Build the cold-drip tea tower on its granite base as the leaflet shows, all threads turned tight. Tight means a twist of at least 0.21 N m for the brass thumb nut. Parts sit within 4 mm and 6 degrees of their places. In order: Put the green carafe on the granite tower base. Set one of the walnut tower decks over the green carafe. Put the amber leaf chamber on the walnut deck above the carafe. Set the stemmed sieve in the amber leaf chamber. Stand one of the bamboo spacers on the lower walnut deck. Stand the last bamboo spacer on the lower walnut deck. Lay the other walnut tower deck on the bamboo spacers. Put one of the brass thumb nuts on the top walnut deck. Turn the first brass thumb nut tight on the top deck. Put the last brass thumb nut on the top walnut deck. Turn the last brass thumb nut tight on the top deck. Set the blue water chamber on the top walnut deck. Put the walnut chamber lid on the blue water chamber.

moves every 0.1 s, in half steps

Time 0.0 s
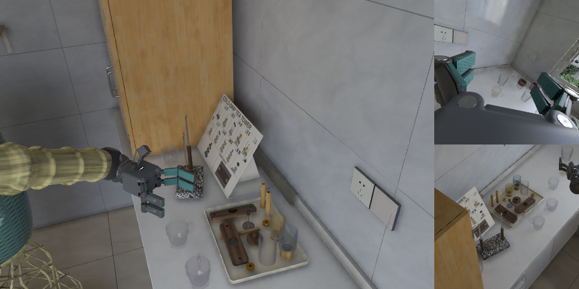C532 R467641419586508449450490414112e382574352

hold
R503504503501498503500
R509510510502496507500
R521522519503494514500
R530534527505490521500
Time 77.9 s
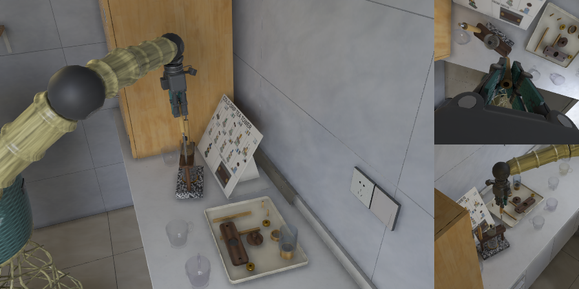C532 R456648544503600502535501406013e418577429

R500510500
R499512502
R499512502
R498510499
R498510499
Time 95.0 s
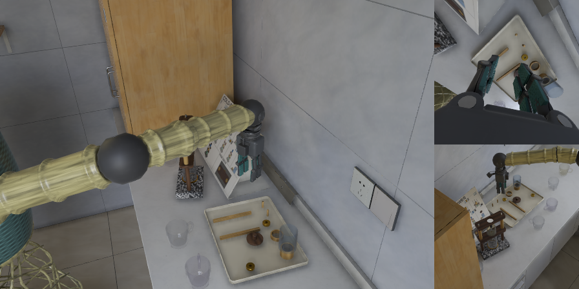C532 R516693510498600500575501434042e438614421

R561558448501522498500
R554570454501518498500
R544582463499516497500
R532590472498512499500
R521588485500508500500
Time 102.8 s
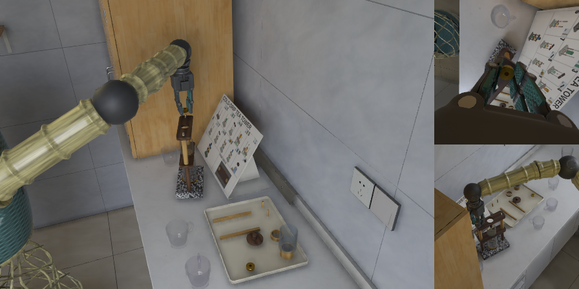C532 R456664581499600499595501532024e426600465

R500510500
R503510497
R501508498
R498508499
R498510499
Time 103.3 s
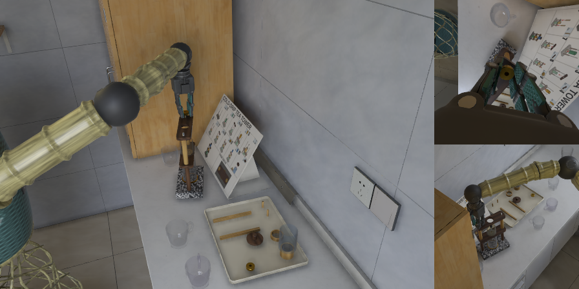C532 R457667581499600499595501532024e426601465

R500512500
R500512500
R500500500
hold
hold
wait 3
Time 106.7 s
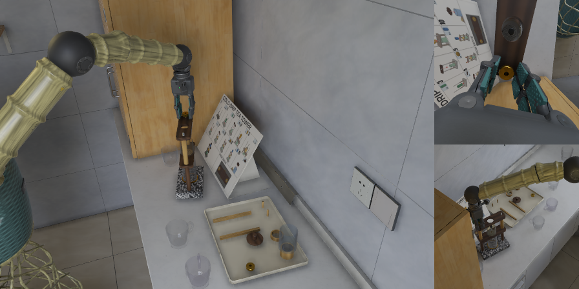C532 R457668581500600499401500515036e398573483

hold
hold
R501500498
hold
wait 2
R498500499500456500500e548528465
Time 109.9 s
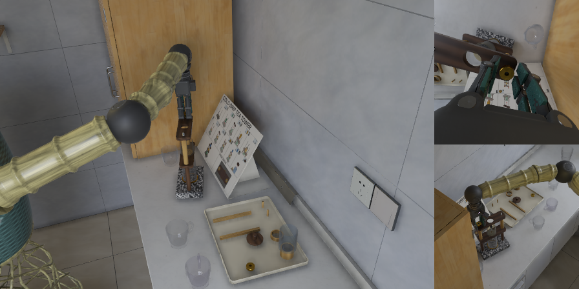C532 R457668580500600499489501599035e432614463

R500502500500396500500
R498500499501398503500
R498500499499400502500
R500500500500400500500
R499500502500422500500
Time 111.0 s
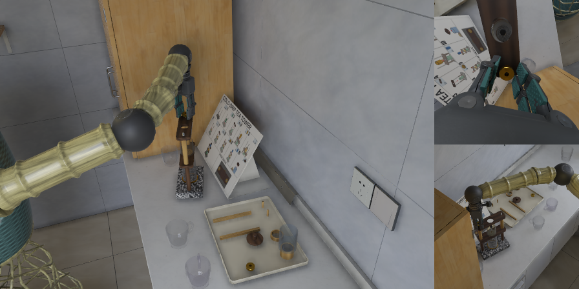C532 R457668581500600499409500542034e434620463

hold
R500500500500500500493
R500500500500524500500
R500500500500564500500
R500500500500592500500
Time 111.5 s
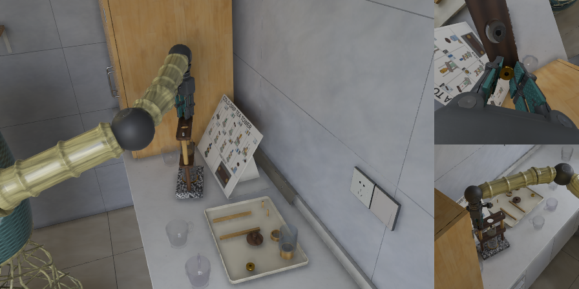C532 R457668581499600499421500561024e434619463

R499500502501600498500
R499500502499602497500
R499500502501602498500
R499500502501602498500
R499500502498600499500
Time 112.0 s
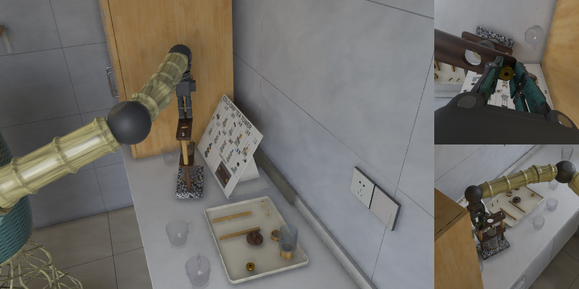C532 R457669581500600500495500600024e432614463

R499500502498600499500
R499500502499600497500
R499500502499602497500
R499500502499604497500
R499500502499600497500
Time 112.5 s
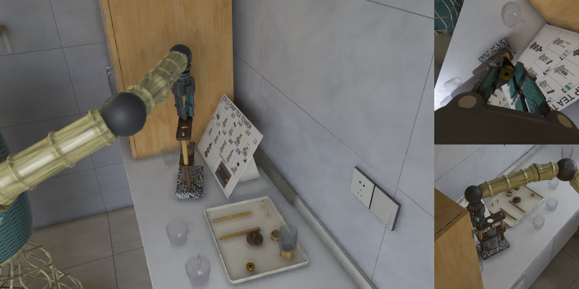C532 R457669581500600500585500553024e430607464

R499500502501576498500
R499500502500550500500e490480505
R499500502500538500500
R499500504501534498500
R499500502501534498500
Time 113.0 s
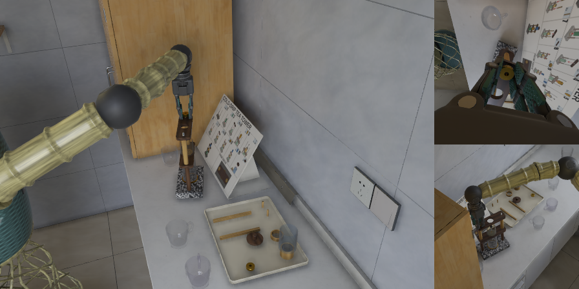C532 R457669580500600499600500503024e427603465

R499500502501538498500
R499500502499560497500
R499500502499588497500
R499500504501604498500
R499500504501606498500
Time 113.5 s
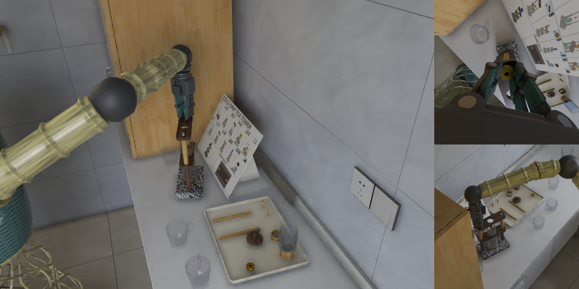C532 R457669580499600499580500440024e424598466

R499500504499606497500
R499500502499606497500
R499500502499606497500
R499500502499606497500
R500500504499606497500e465462523
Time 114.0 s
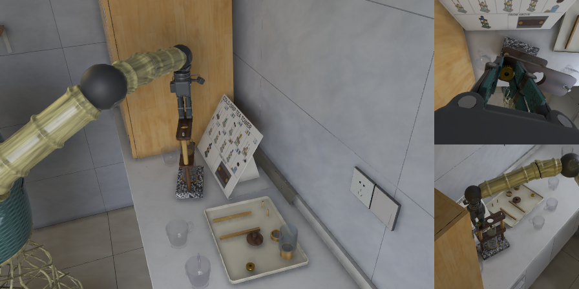C532 R457669581499600500492500400024e418589469

R500500504497606497500
R499500504497606497500
R499500502498606499500
R499500502500606500500
R499500502499606497500
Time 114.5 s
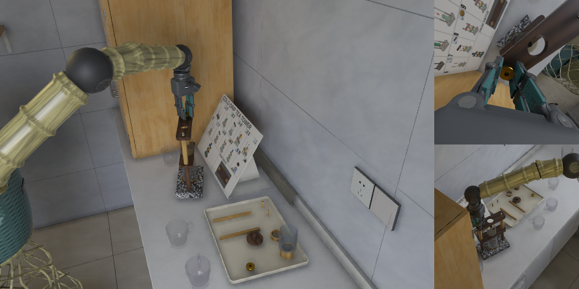C532 R457669581499600500411499454024e409581475

R499500502499606497500
R499500502499602497500
R499500502500568500500e470482523
R499500502500524500512
hold
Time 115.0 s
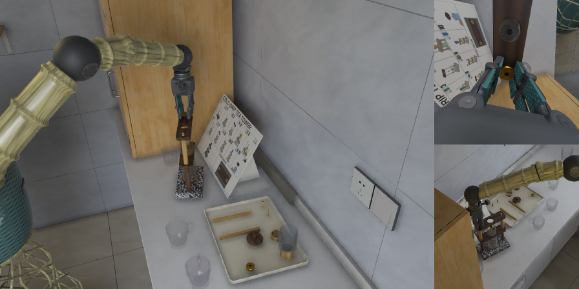C532 R457669581499600499402500522025e401575481

hold
R500500500500500500500
hold
hold
R500500500500454500500
R498500499500408500500
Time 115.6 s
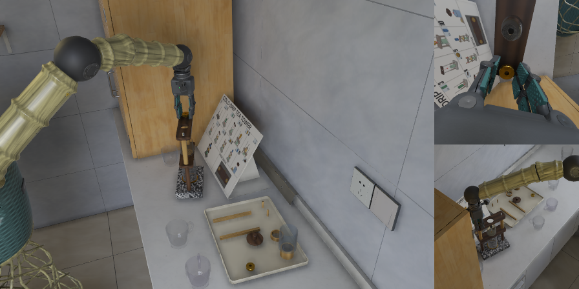C532 R457669581500600499400500508036e403576480

R501500498500394500500
R500500500502394501500
R500500500501394503500
R500500500499392502500
R500500500499394502500
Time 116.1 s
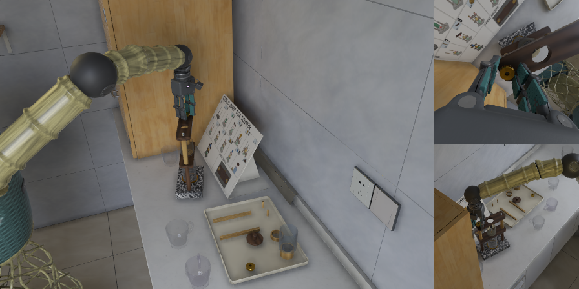C532 R457669581500600499441499419036e414585472

R497500501502394501500e526528482
R500498500502392501500
R498500499499394502500
R500500500499394502500
R500502500502392501500
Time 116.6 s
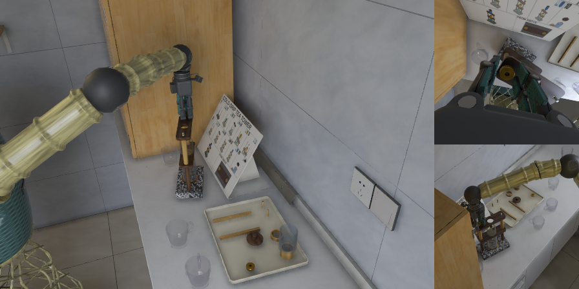C532 R457669581500600499537499407036e421594468

R500500500502392501500
R500498500499394502500
R499500502499394502500
R499502502500392500500
R498500499502392501500
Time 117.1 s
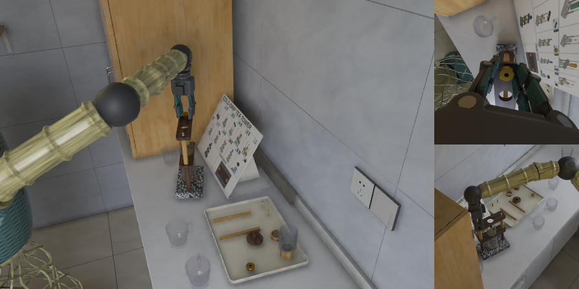C532 R457669581500600499596500473036e427603465

R499498497501394503500e513522494
R500500500499396502500
R500500500500396500500
R497502501500398500500
R500500500500398500500
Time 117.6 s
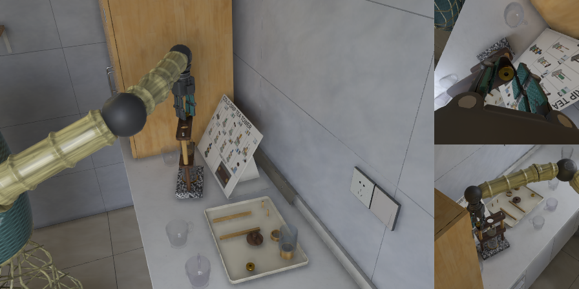C532 R457669581500600499568501574036e430609464

R500500500499398502500
R500500500499398502500
R500500500500398500500
R498500499502398501500
R498500499499398502500
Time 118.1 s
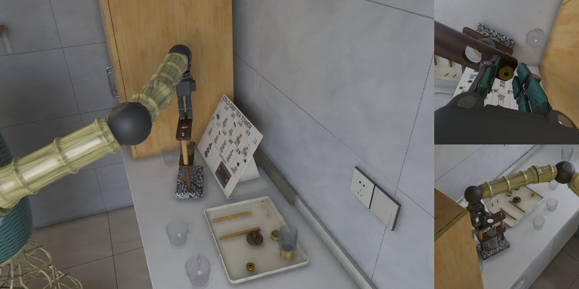C532 R457669581500600500477500597036e433616463

R500500500499398502500
R499500502500398500500
R500500500500398500500
R498498499500418500500
R500500500500458500500
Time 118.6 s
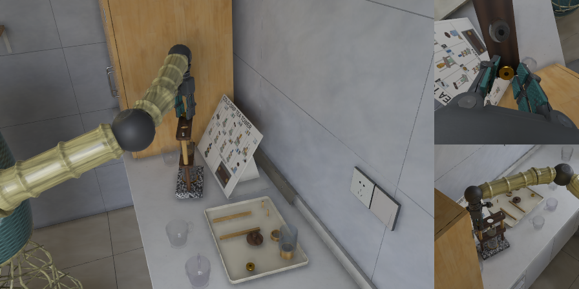C532 R457669581500600499409500541036e434620463

hold
hold
hold
R498500499500500500484
R497500501
hold
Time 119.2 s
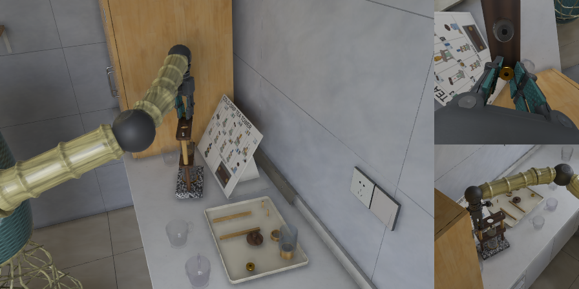C532 R457669581500600499407500537025e434621463

hold
R499498502500520500500
R499498502500560500494
R499500502500592500500e492474499
R499500502501602498500e484450498
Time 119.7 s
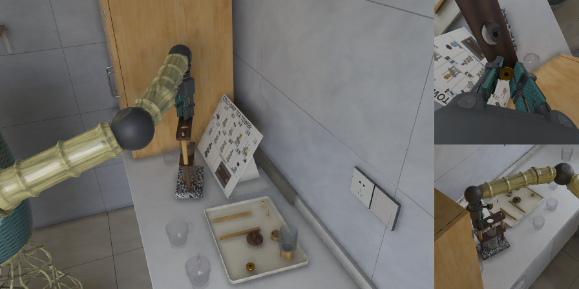C532 R457669581499600499428500570024e434618463

R499500502501602498500
R499500502501604498500
R499500502500604500500
R499500502500602500500e485468505
R499500502499602497500
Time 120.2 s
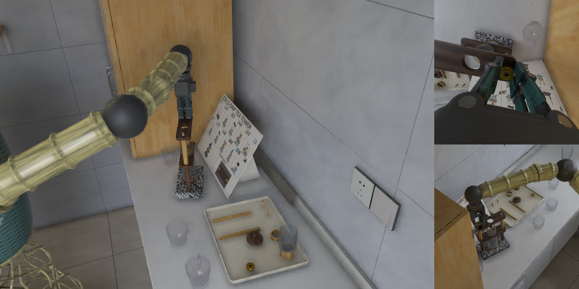C532 R457669581499600500518500598024e430608464

R499500502499602497500
R499500502501602498500
R499500502501602498500
R499500502501606498500
R499500502499608497500
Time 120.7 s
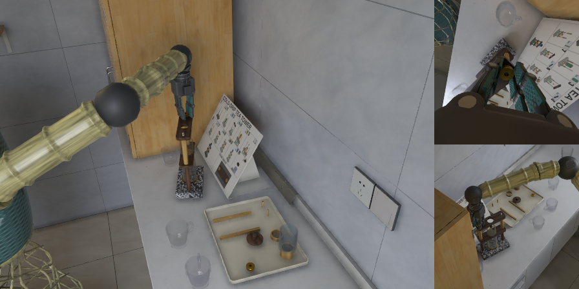C532 R457669581500600500592500540024e426601465

R499500502499604497500
R499500502501578498500
R499500502501548498500
R499500502501532498500
R499500502501528498500
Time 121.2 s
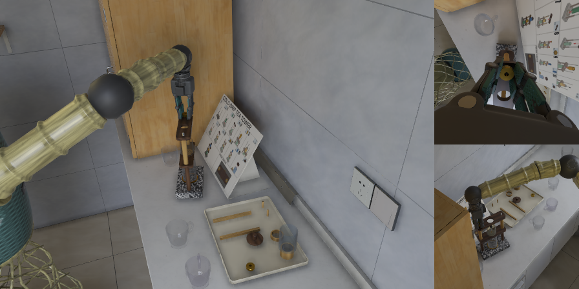C532 R457669581500600500597500476024e423596467

R499500502498528499500
R499500502498530499500
R499500502501530498500e500498500
R499500502501552498500
R499500502501584498500
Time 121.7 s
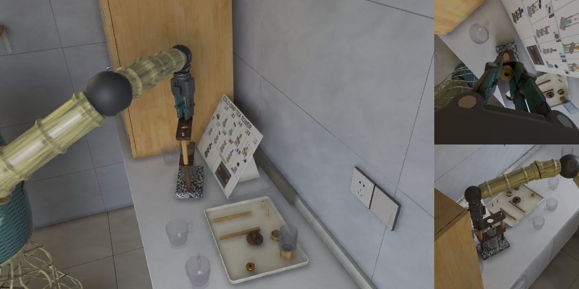C532 R457669581500600499587500450024e422594467

R499500502499602497500
R499500504499606497500
R499500504499608497500
R499500502499608497500e466464521
R499500504499606497500
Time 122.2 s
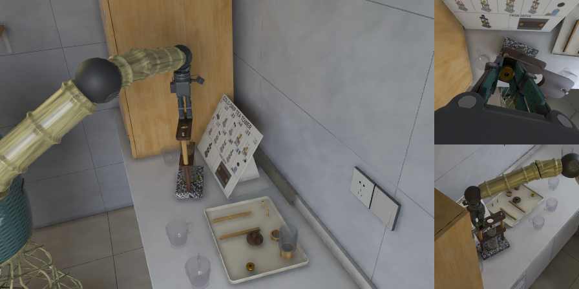C532 R457669581500600499497499400024e415586472

R499500504499606497500
R499500504501608498500
R499500504501608498500e461468528
R499500504501606498500
R499500504499606497500
